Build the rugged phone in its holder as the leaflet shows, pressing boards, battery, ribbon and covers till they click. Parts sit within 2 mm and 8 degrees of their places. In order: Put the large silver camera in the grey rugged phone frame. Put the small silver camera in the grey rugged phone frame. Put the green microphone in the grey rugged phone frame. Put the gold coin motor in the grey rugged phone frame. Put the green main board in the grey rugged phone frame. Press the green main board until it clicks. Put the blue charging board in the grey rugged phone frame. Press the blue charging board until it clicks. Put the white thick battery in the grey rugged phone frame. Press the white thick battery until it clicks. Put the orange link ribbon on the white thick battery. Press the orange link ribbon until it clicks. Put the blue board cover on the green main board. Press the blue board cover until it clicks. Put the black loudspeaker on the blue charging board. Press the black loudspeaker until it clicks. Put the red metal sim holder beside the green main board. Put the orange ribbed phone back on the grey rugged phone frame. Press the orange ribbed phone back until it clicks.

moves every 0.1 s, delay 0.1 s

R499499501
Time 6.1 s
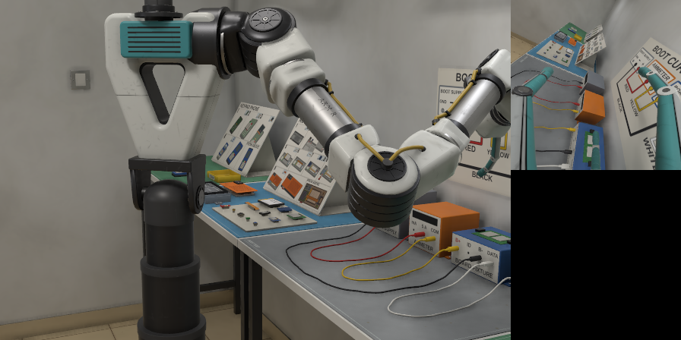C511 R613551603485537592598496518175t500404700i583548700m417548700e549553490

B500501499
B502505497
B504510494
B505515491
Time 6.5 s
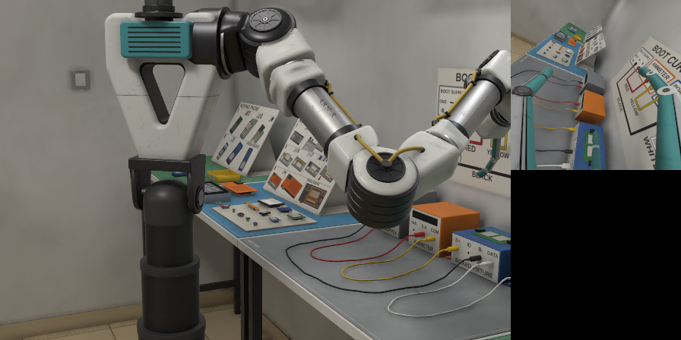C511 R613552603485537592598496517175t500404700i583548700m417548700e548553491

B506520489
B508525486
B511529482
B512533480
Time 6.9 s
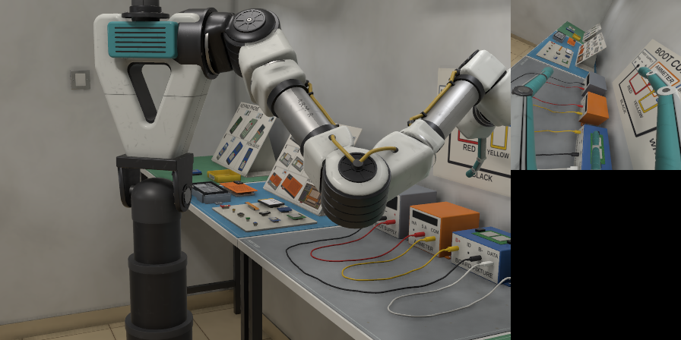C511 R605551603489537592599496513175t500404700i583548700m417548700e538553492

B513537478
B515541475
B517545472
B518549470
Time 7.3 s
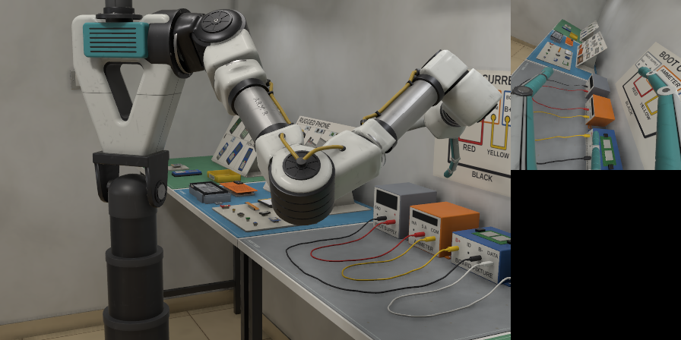C511 R592551602496537593600496506175t500404700i583548700m417548700e518553497

B519552469
B521555467
B522558465
B522561463
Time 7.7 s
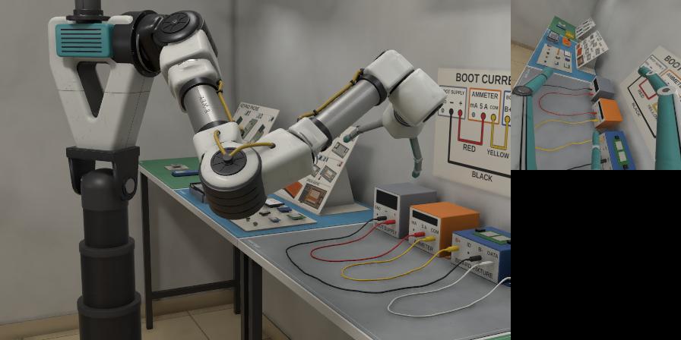C511 R575551603505537593600496496175t500404700i583548700m417548700e492553505

B523563462
B525565461
B525566460
B525567459
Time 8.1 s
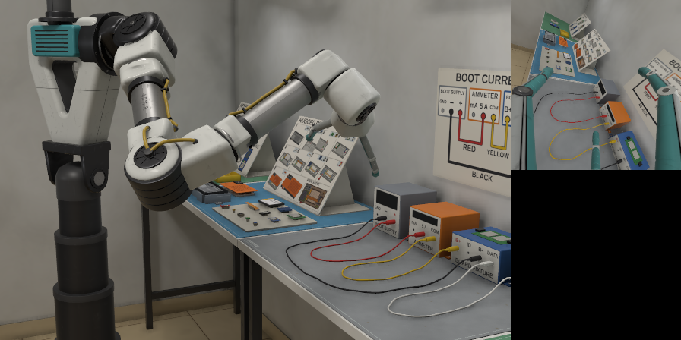C511 R554551607516537592599496484175t500404700i583548700m417548700e460553519

B526568459
B527568458
B526569458
B526569459
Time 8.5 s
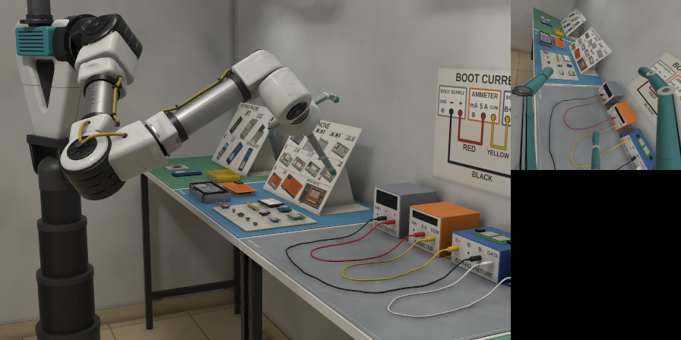C511 R533551613528537589596496472175t500404700i583548700m417548700e429553538

B526568459
B526567459
B525566460
B524565461
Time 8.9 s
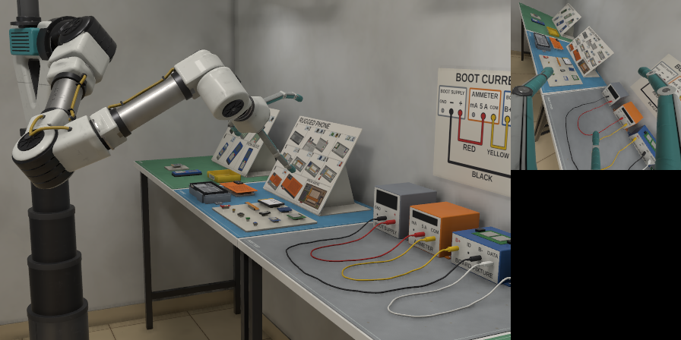C511 R512551623539537585592496460175t500404700i583548700m417548700e400553561

B524563462
B523561463
B522558464
B521555466
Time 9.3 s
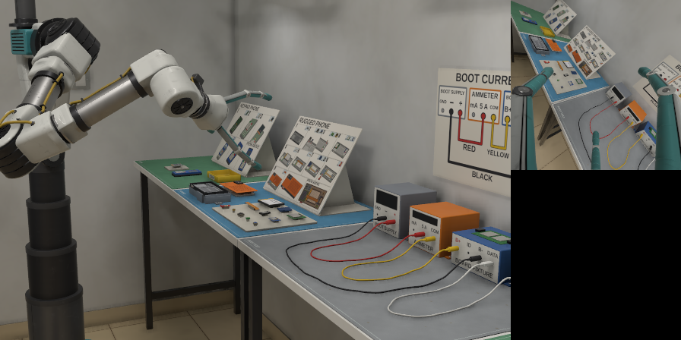C511 R495551633548537579586496450175t500404700i583548700m417548700e375553586

B520553468
B518550470
B516546472
B515542475
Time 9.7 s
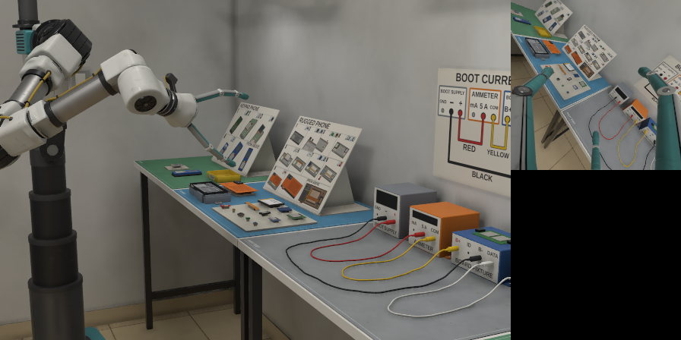C511 R481551644556537574581496441175t500404700i583548700m417548700e357553608

B514538477
B512533480
B511529483
B509525485
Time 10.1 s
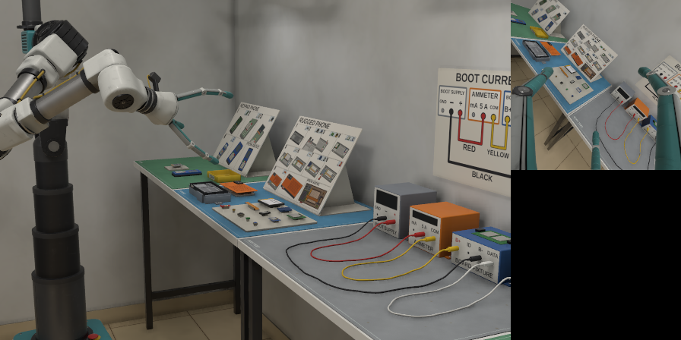C511 R472551652560537570577496436175t500404700i583548700m417548700e346553626

B507520487
B505516490
B504511494
B502506497
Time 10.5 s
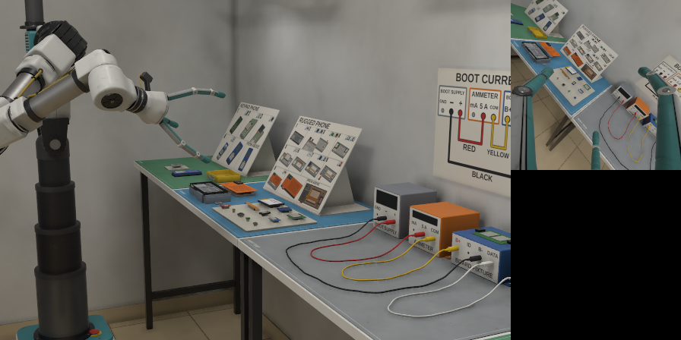C511 R468551656563537568575496433175t500404700i583548700m417548700e340553635

hold
hold
hold
hold
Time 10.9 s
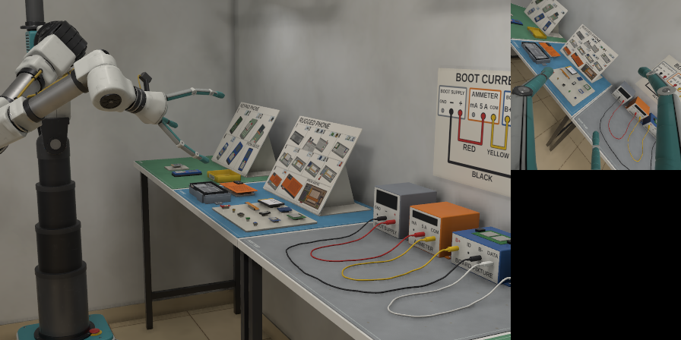C511 R467551656563537568574496433175t500404700i583548700m417548700e339553637

hold
hold
hold
hold
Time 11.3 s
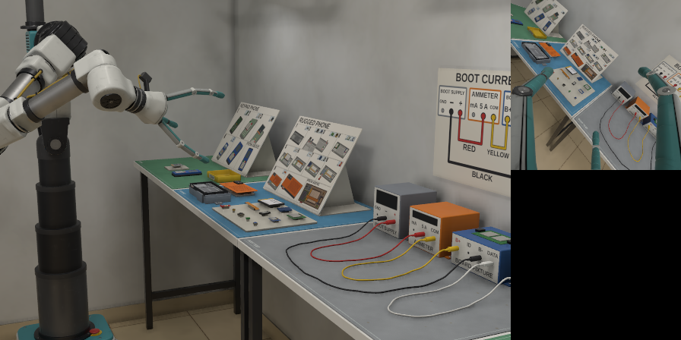C511 R467551656563537568574496433175t500404700i583548700m417548700e339553637

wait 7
R501499502
R503500503
R506501505
R509503507499500500500
R512505509498499500500
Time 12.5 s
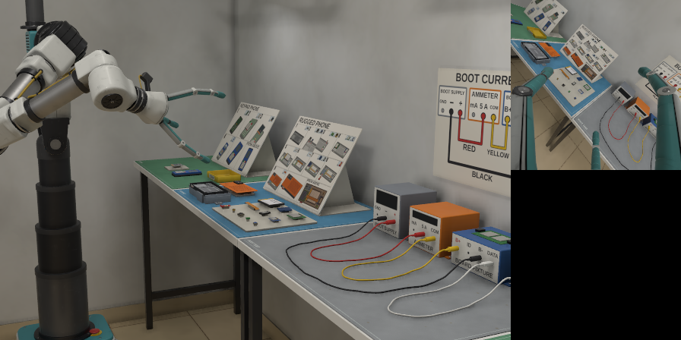C511 R468551657563537568574496433175t500404700i583548700m417548700e340553637

R515506511
R518506514498499499500e517505498
R522507517497499499500e520506498
R525507520497499499500e522505498
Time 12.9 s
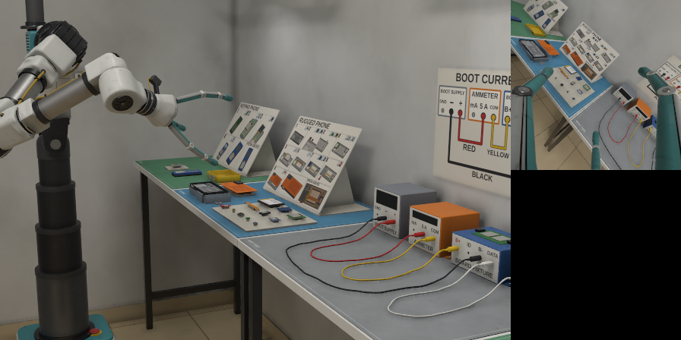C511 R473554660562538568575495434175t500404700i583548700m417548700e343554636

R527508522496499499500e524503497
R529508525496499498500e526503497
R531508528495498497500e528503497
R533507531494498496500e530502497
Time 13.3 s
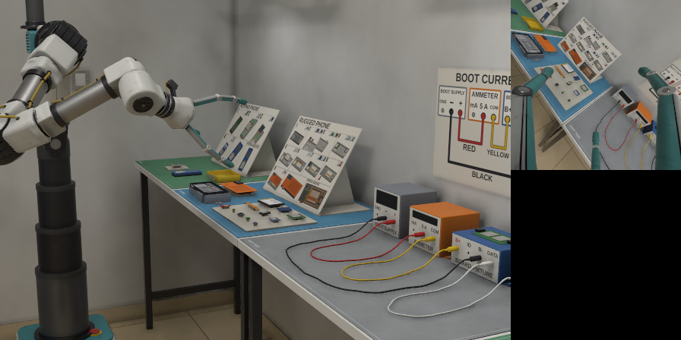C511 R483557667562540568576491436175t500404700i583548700m417548700e351555635

R534506534493498496500e532501497
R534504537492498495500e533500497
R534502540492497494500e535499497
R534501543491496493500e536498498
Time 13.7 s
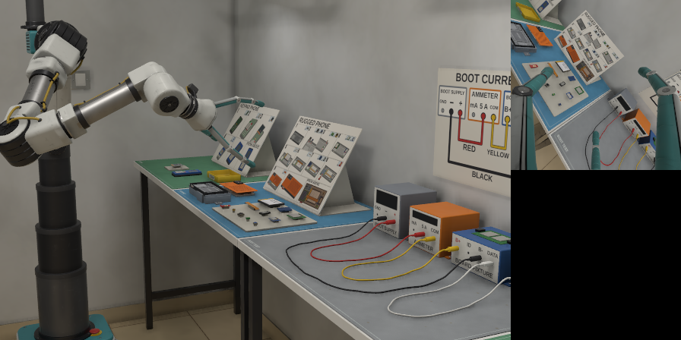C511 R496560679561543566578482440175t500404700i583548700m417548700e362556634

R534499545490496491500
R532496547490496490500
R530494550489495489500
R527491551489494487500
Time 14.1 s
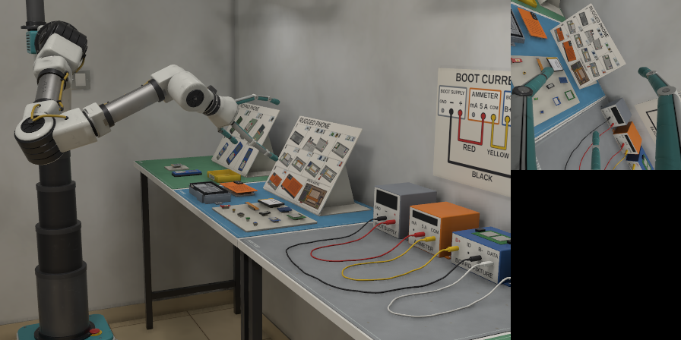C511 R508560694562544565578468447175t500404700i583548700m417548700e376554633

R524489553488493486500
R520487554488493485500e536486500
R516485555488492483500e535482499
R511484555488490482500e533479499
